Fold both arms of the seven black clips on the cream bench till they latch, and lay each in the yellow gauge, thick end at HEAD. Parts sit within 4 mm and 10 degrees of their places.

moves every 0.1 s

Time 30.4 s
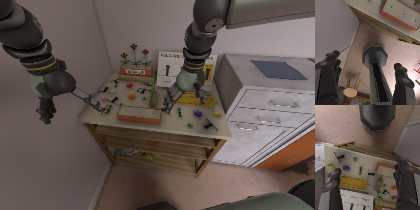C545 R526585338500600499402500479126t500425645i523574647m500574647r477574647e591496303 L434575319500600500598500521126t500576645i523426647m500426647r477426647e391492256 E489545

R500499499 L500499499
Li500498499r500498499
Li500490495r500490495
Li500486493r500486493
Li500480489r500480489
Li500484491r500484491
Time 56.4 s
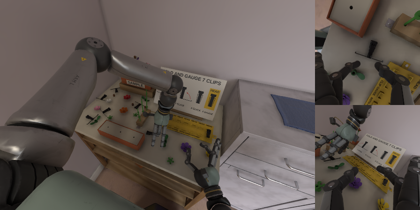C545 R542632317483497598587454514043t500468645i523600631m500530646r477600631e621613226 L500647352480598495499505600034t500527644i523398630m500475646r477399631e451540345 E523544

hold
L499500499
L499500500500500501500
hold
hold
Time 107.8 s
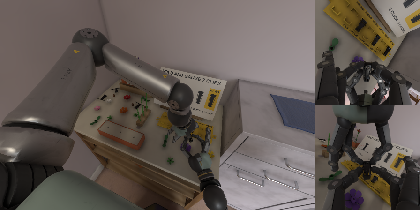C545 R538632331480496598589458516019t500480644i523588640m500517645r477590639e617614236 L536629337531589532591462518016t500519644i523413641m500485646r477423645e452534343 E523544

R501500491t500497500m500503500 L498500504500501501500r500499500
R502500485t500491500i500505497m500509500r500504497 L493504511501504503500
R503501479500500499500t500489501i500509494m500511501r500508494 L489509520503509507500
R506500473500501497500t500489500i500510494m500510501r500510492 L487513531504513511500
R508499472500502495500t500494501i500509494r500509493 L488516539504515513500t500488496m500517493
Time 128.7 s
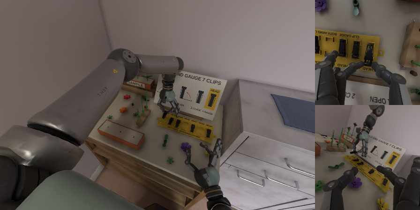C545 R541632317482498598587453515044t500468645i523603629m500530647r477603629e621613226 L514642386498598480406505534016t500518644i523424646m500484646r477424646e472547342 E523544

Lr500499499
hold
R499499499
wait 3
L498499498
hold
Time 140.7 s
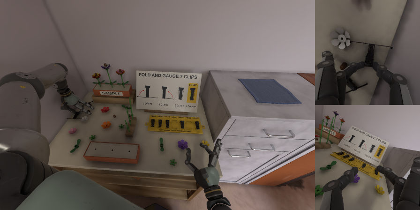C545 R542633317482498598587453515044t500468645i523603629m500530647r477603629e621613226 L366653395500600500400500493015t500520644i523412641m500487645r477406636e396559328 E523544

L506471500r500507505
L526471511503500499500r500506504
L549474523505500497500i500497498r500506504
L561475523506499495500
L566474519507499493500
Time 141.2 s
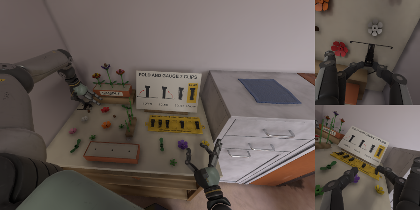C545 R542633317482498598587453515044t500468645i523603629m500530647r477603629e621613226 L387639404505600508400506492015t500520644i523415643m500487645r477414642e393551326 E523544

L564473511508498493500
L566472507508498492500
L566473504507499492500e493493493
L569474502506499492500e499492498
L569475499505498492500
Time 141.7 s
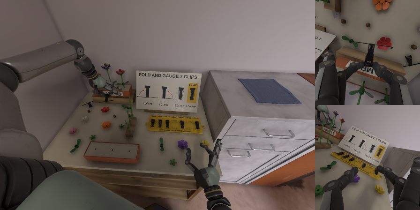C545 R542633317482498598587453515044t500468645i523603629m500530647r477603629e621613226 L423625408518596521403521491015t500520644i523415642m500487645r477415642e388547322 E523544

L568477496504498492500
L569478493503499492500
L568479491502499493500
L569480488502499493500
L570481485501499494500e518491513
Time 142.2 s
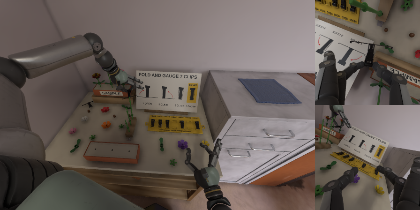C545 R542632317482498598587453515044t500468645i523603629m500530647r477603629e621613226 L457615404529592526406533489015t500520644i523414642m500487645r477415642e392546325 E523544

L569484481500499494500e520491514
L568485479499499494500e523492515
L566489474498498495500
L565491471497498495500
L563497466497499495500
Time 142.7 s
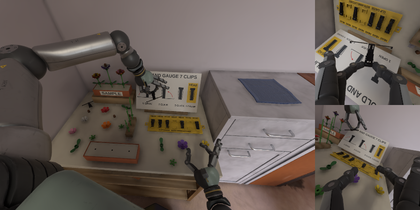C545 R542633317482498598587453515044t500468645i523603629m500530647r477603629e621613226 L497608390538590523410542485015t500520644i523414642m500487645r477415642e404542333 E523544

L561501462496499496500e530499515
L556505457496498496500e532500514
L552510452495498497500e531503513
L546516448495499497500e528506511
L541522444496499497500e527510510
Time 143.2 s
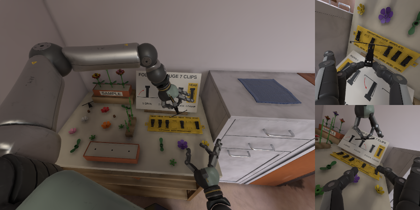C545 R541633317482498598587453515044t500468645i523603629m500530647r477603629e621613226 L526614365542589517413545479015t500520644i523414642m500487645r477415642e420543341 E523544

L532527442496499497500e524513508
L525529443497499497500e523515507
L515526453498499498500e519517506
L509520465e512513504
L504512479499500499500
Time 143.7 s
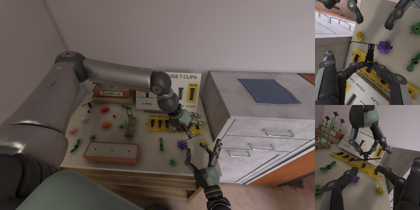C545 R542632317482498598587453515044t500468645i523603629m500530647r477603629e621612227 L536628340545588514415547475015t500520644i523414642m500487645r477415642e431549344 E523544

L501507488
L500501495
L499500498
L499500499
hold
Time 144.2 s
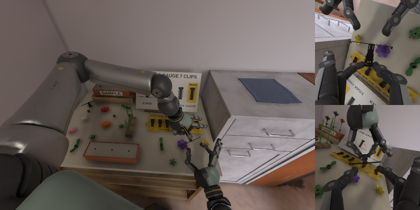C545 R542632318482498598587453515044t500468645i523603629m500530647r477603629e621613227 L536629338545588513415547475015t500520644i523414642m500487645r477415642e432550345 E523544

hold
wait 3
L498499500
hold
hold
hold
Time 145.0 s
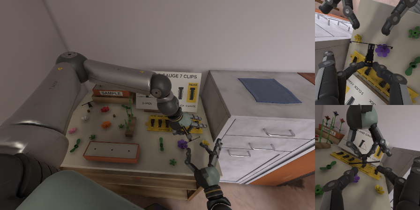C545 R542632317482498598587453515044t500468645i523603629m500530647r477603629e621613227 L536629339545588513415547475015t500520644i523414642m500487645r477415642e432550345 E523544

R496500506499498501500t500497500m500504500
R493500513498497501500t500496500
R493499516499497501500
R495499514t500499500m500501500
R497499512500500500500
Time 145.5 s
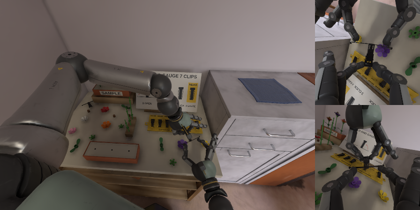C545 R539632323479499598587455518050t500465645i523603629m500533647r477603629e621612231 L536629339545588513415547475015t500520644i523414642m500487645r477415642e432550344 E523544

R497498511t500502500m500498500
R497498511t500505500m500495500
R497499510t500508500m500492500
R497499508t500502500m500497500e498497509
R498499506t500504499i500498502m500494499r500498501
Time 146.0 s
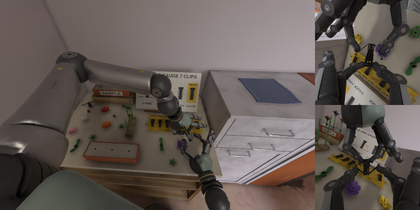C545 R537632329479499598587455518041t500470645i523603629m500528647r477603629e619613235 L536629339545588513415547475015t500520643i523414642m500487645r477415642e432551344 E523544

R498499505i500497503r500497503
R498499505t500507498i500496503m500492498r500497503
R499498504t500506499i500497503r500494505
R499499503r500497503
Rt500505500i500496503m500496500
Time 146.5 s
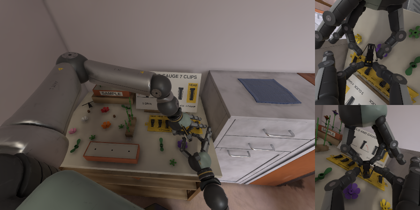C545 R537633331479499598587455518031t500474644i523599633m500523645r477595635e618613236 L536629339545588513415547475015t500520643i523414642m500487645r477415642e432551344 E523544

Rt500505500i500497502m500495500
R500499501t500506499i500497502m500494499
Rt500507499i500496503m500492499r500501499
Rt500507498i500495504m500491498r500499500
Rt500508498i500494504m500491498
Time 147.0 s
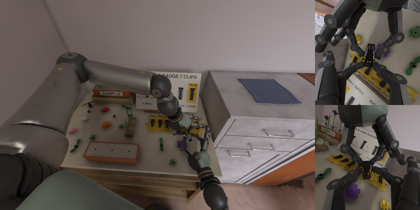C545 R537633332479499598587455518021t500478644i523593637m500518645r477594636e618613237 L536629339545588513415547475015t500519643i523414642m500487645r477415642e432551344 E523544

Rt500509498i500497502m500490497
Rt500510498i500498501m500490497r500502499
Rt500510497i500497502m500488496r500502498
Rt500511497i500496502m500487496r500502499
Rt500508498i500497502m500490497
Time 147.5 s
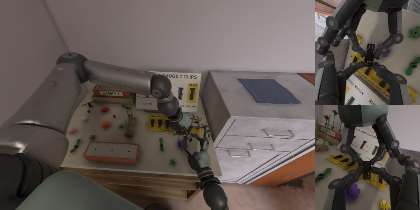C545 R537633332479499598587455518016t500481643i523589639m500515644r477592638e618613237 L536629339545588513415547475015t500519643i523414642m500486645r477415642e432551344 E523544

R500499499t500503499i500499500m500497499r500500501
R500499498t500499500i500501499m500501500
hold
R500500497t500499500m500501500
R501500495t500499500m500501500 L499499501
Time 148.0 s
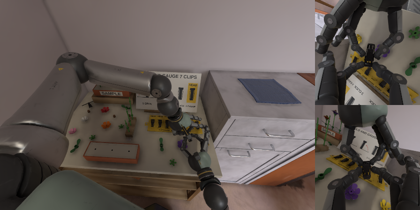C545 R537633331479499598587455518019t500479644i523589639m500516645r477591639e618613236 L536629338545588513415547475015t500519643i523413642m500486645r477415642e432551344 E523544

R502500491t500497500m500503500 L498500505
R503499484t500492500i500504497m500508501r500505497 L496504515501502504500
R504499478t500489500i500508495m500511501r500505496 L494509526502505510500
R508500473501502499500t500492500i500509494m500510501r500505496 L490512538503508515500
R510500471502503499500t500495501i500508494m500507501r500508493e503501483 L486514546503510519500
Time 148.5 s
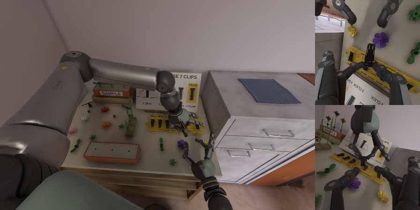C545 R540633322480499598587454517037t500470644i523597634m500525646r477594636e620613229 L533633350534593513408536482015t500519643i523413642m500486645r477415642e436550345 E523544

R506500480502502499500i500505496m500504501r500508494 L483516549503511520500t500477490m500530484r500499499
L485516548502511519500
R499499499500501500500i500502498m500502500r500504497 L489515540501509515500
Ri500501499m500501500 L494513528500506510500t500478490r500502501
R499499499 L497509516501503506500
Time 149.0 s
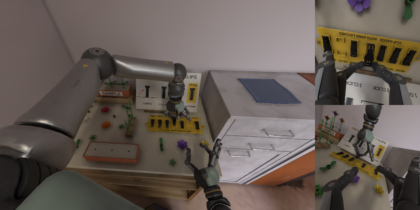C545 R541633317483498598587453514044t500468645i523601631m500530646r477603629e620613226 L526642373507599511400507500015t500519643i523413642m500486645r477415642e452548345 E523544

Ri500503497 L499505507501501502500
Ri500503497 L500501502m500531483r500503501
L499500501
hold
Lr500503501
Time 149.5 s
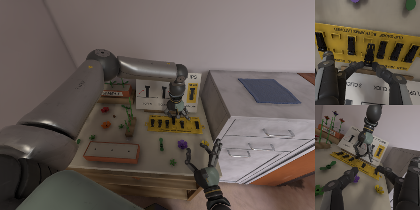C545 R542633317483498598587453514044t500468645i523600631m500530647r477603629e620613226 L526643375505599512400505501015t500519643i523413642m500486645r477420644e455549345 E523544

hold
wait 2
L504504500500499500500e509500499
L508509500500498500500
L507512500
L502512500
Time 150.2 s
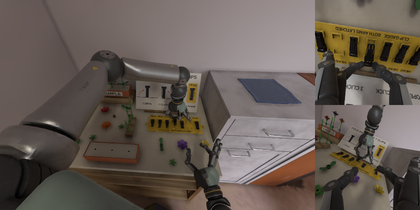C545 R541633317483498598587454514044t500468645i523600631m500530647r477603629e620613227 L528647376505599512400505499015t500519643i523413642m500486645r477421644e458550345 E523544

L499512499
L499511499
L499507499
L499504499
L499502498
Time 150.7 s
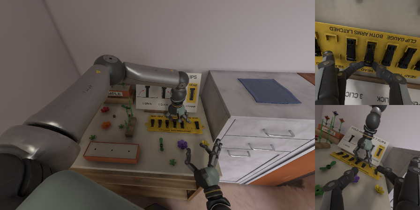C545 R541633317483498598587453514044t500468645i523600631m500530647r477603629e620613226 L528652376505599512400505499015t500519643i523413642m500486645r477421644e459553345 E523544

L499501496
L499501496
L499501497t500480491m500529485r500501501
L499502497t500483492m500526487
L499503497t500484494m500523489
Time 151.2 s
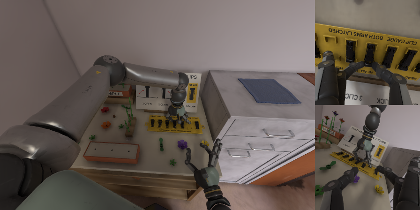C545 R542633317483498598587453514044t500468645i523600631m500530647r477603629e620613226 L528653375505599512400506499015t500519643i523413642m500486645r477421645e458553345 E523544

Lt500486494m500521490
Lt500486495m500520492
hold
hold
L499501498t500493498i500499499m500510497
L499500498t500499500i500499500m500501500
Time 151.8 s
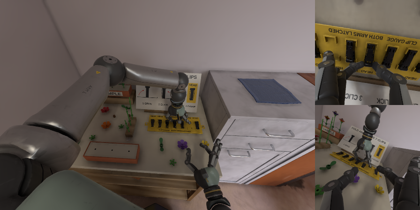C545 R542633317483498598587453514044t500468645i523600631m500530647r477603629e620613227 L528653375505599512400506499016t500520644i523414642m500486645r477422645e458554345 E523544

Lt500500499m500499500
Lt500500499i500499499
L499499498t500501499m500500499
hold
Lt500502500m500500499
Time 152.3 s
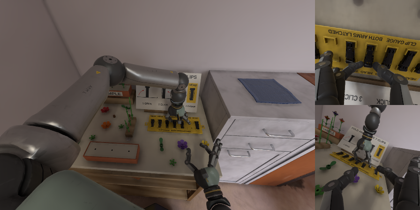C545 R541633317483498598587453514044t500468645i523600631m500530647r477603629e620613227 L528653375505599512400505499020t500521643i523414641m500483645r477422645e458554345 E523544

hold
L499496500
L499490499t500502500m500498500
L500479499i500497498m500497501r500495498
L500467498500501500500t500503501i500491494m500494501r500486492
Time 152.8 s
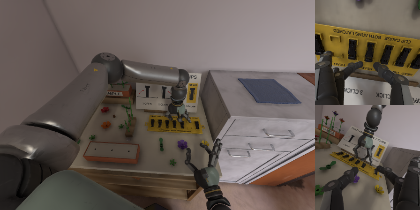C545 R542633317483498598587453514044t500468645i523600631m500530647r477603629e620613226 L528647374505599512400505499024t500523643i523413641m500481645r477420644e457551345 E523544

L499454500500505500500t500503501i500488491m500494501r500483489e497468497
L497445502501509500500i500489492m500495501r500484489e495458495
L493440505502512499500t500502501i500492493r500487491e488457493
L487442505502514499500i500495495m500498501
L480447506502517498500r500495496e473466491
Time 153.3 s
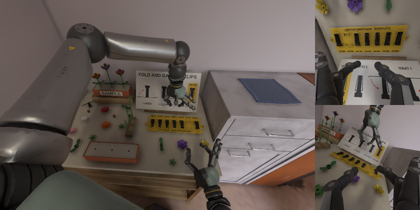C545 R541632317483498598587454514044t500468645i523600631m500530647r477603629e620613227 L524617377509599514402506520033t500526645i523402633m500476647r477399631e450531343 E523544

L474450508503519498500e466465488
L466458508504520498500i500498498e460472487
L460464508505521498500r500499499
L455472509505522498500i500498498
L451478510505523499500
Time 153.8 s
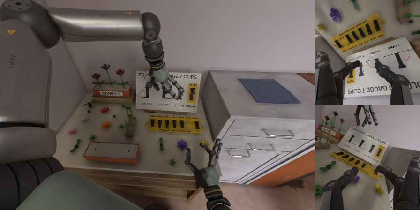C545 R542633317483498598587453514044t500468645i523600631m500530647r477603629e621613227 L504597382519597517418506557033t500527645i523404635m500475647r477398629e427519335 E523544

L449486510506522500500
L449491510506522501500
L447496510506522502500
L446499510506522503500
L446503509506522503500
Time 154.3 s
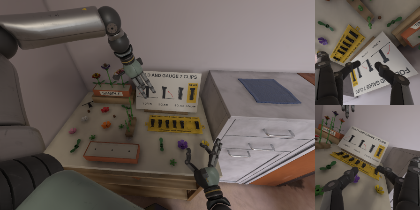C545 R542633318483498598587453514044t500468645i523600631m500530647r477603629e621613227 L475594388524595519448496586033t500527645i523405635m500475647r477398629e403523326 E523544

L447506509506521504500i500495496
L447510509506521505500e475511485
L447512509506521506500i500496497e478511486
L448513509506520506500i500496496e482511488
L449514509505520507500i500496497
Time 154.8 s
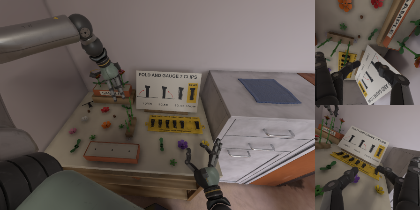C545 R542632318483498598587453514044t500468645i523600631m500530647r477603629e621613227 L446601394523595520485483597033t500527645i523400632m500475647r477398629e389530318 E523544

L448517509505521508500
L449518509504520509500e491516497
L451520509503520509500e495512499
L451522509503521510500e497509500
L451523510503521510500e499510502
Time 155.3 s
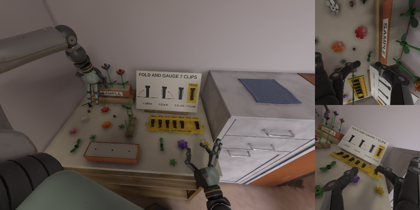C545 R542633318483498598587453514044t500468645i523600631m500530647r477603629e621613227 L418612400515597519526477594033t500527645i523398629m500475647r477398629e384537315 E523544

L453525509502520511500e501511504
L454526509501520512500e505511508
L455527509501521512500e507510510
L458529510500521512500e509511511
L460531510499521513500e513513515
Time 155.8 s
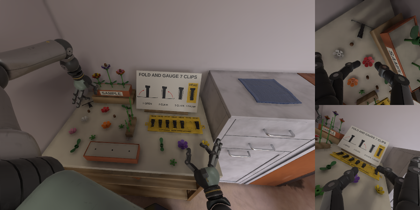C545 R542632318483498598587453514044t500468645i523600631m500530647r477603629e621613227 L393628406501599517564487576033t500527645i523398629m500475647r477398629e386543319 E523544

L463534510498522514500e518514519
L468535511498522514500e520518520
L478531510498517512500e519520518
L489524508499511508500e516518514
L497515504500505504500
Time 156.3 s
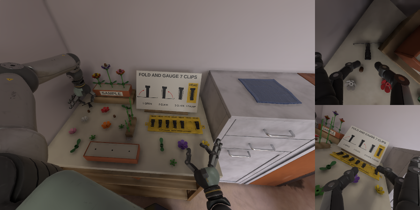C545 R542633317483498598587453514044t500468645i523600631m500530647r477603629e621613226 L380645411486598515585504553033t500527645i523398629m500475647r477398629e395552328 E523544

L500508501500501502500
L502503500
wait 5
L501498498
hold
L501498498
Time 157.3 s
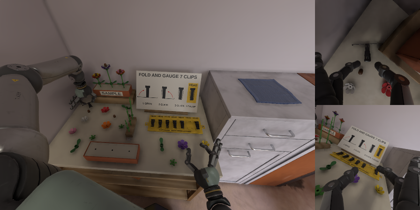C545 R542633317483498598587453514044t500468645i523600631m500530647r477603629e621613226 L381647411485598515585505553033t500527645i523398629m500475647r477398629e397553329 E523544

hold
L501498499
L501499499
L500507497500495501500
L499514496501490501500t500498500m500502500
L499516497501492501500m500504499
L499514499t500493498i500503503m500512496r500503503
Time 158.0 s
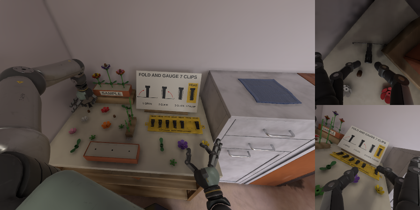C545 R542633317483498598587453514044t500468645i523600631m500530647r477603629e621613226 L380652411483598514579505561031t500526645i523398629m500477647r477398629e398556330 E523544

L500510499t500499500i500499500m500501500r500499500
L501507499500500500500t500495498i500502502m500507498r500502502
L501503499t500501501i500499499m500497502r500499499
L500502499t500497501m500502501
hold
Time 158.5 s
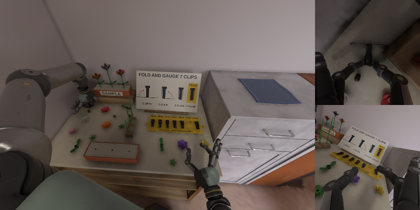C545 R542633318483498598587453514044t500468645i523600631m500530647r477603629e621613227 L380656411483598514579505562022t500521644i523399631m500482646r477399630e399558332 E523544

L499502498t500498501
Lt500497499i500499499m500507498r500499499
Lt500489496i500501501m500520492r500501501
L498502497t500482492i500505504m500529485r500505504
L497501497t500484494i500507506m500525488r500507506
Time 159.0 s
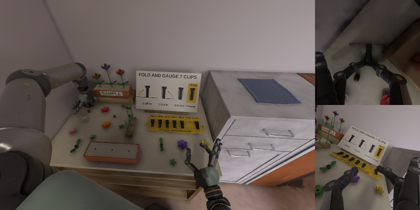C545 R542633318483498598587453514044t500468645i523600631m500530647r477603629e621613227 L380656411483598514579505561016t500519644i523401632m500485646r477400632e399558332 E523544

L496500497i500508506m500522490r500508506
L496500497t500486495i500506505m500520491r500506505
L497499497t500487496i500506504r500506504
L498498497i500506504m500519492r500506504
L500494497m500518492
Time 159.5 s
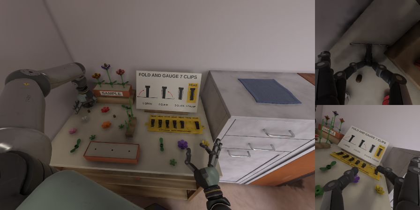C545 R542633318483498598587453514044t500468645i523600631m500530647r477603629e621613227 L379655411483598514579505561016t500519644i523410639m500485646r477410639e399558331 E523544

L501488497i500504503m500518493r500504503
L502479498t500491497i500503502m500514495r500503502
L504470497500498499500t500490496i500501501r500502501
L512463489500489495500i500498499m500515494r500498499
L520458482500479491500i500498499r500499499
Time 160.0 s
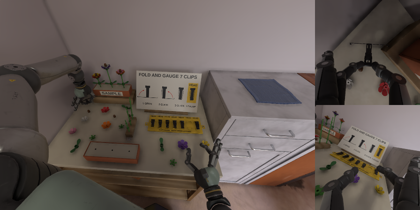C545 R542633317483498598587453514044t500468645i523600631m500530647r477603629e621613226 L381643409485598513574503567016t500519644i523413642m500485646r477414642e395552328 E523544

L527460478500474489500t500488495i500498499m500519491r500501500
L532463476499473489500t500485494m500523489r500501500e487487488
L536466476497474490500t500483493m500526487r500502501e491482489
L540467476496474490500t500481492m500529485r500504502e494481491
L542469476496474490500t500479490m500532482e496482493
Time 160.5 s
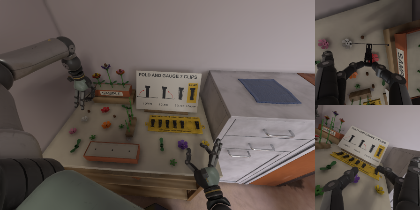C545 R542633318483498598587453514044t500468645i523600631m500530647r477603629e621613227 L399624397500600507534494594016t500518644i523412641m500485646r477416642e387544320 E523544

L544471475495474490500t500478490m500534481e497479492
L545473474494474491500r500503501e498479492
L544474475494474492500e499483494
L546475475493474492500e500486495
L547477475492475492500r500502501e500490496
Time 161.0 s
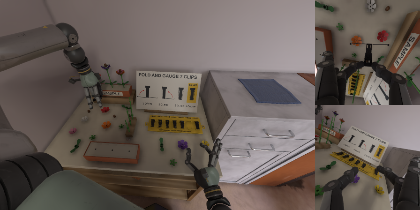C545 R542633318483498598587453514044t500468645i523600631m500530647r477603629e621613227 L422610384515599501486501599015t500518644i523412641m500485646r477421644e384535315 E523544

L548478475492476492500e501492498
L548478475492476493500
L548480475491476493500
L550482474490475493500
L551484475490476494500
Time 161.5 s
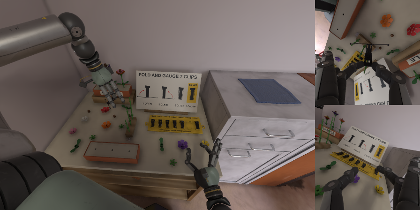C545 R542633318483498598587453514044t500468645i523600631m500530647r477603629e621613227 L448599371528596496445520581015t500518644i523413641m500485646r477422645e384533314 E523544

L551485475490477494500e505496504
L552486475490477494500e506494504
L552487475489477494500
L552491475489477495500
L554493476489477495500
